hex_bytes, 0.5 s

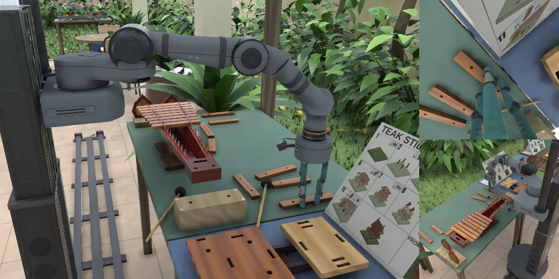R 293 593 984, 0 100 0, 31 0 -95, 41. Base. Camera 614, 0 38 93, 100 0 0

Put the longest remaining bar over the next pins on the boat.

8037F474F800800800C42800800800
